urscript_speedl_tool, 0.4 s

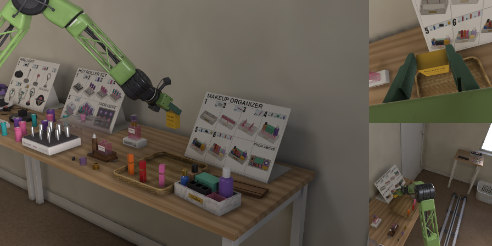R -42 512 1753, 56 59 59, 73 0 -69, 51. Base. Camera 745, 0 31 95, 100 0 0

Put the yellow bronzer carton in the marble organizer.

speedl(in_tool([-0.016, 0.210, -0.108, -0.01, 0.00, 0.03]), a=5)
rq_move(143)
set_base([0.000, 0.000, 0.000])
